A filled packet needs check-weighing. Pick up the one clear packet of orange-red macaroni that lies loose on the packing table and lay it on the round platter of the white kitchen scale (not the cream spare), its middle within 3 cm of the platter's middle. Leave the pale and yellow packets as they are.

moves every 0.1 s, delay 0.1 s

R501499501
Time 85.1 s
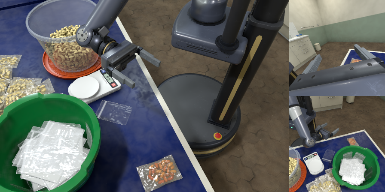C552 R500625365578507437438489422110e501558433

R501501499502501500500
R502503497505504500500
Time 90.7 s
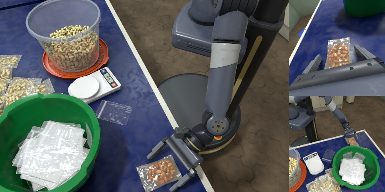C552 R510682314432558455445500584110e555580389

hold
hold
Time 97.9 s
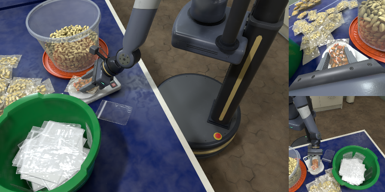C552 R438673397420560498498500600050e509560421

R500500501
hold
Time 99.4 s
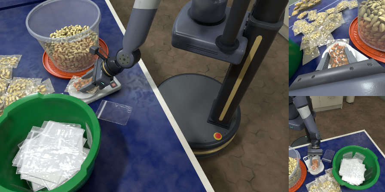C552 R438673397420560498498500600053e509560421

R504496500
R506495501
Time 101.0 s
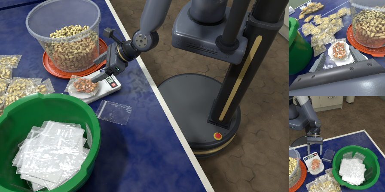C552 R453655397420560498498500600080e522544426

hold
hold
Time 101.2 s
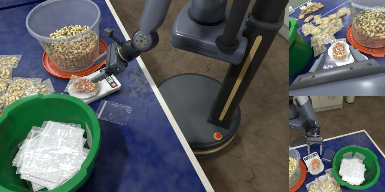C552 R453655397420560498498500600080e522544426

hold
hold
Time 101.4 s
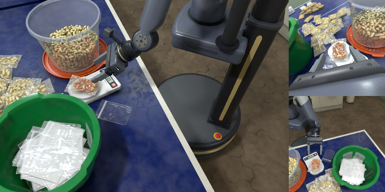C552 R453655397420560498498500600080e522544426

done
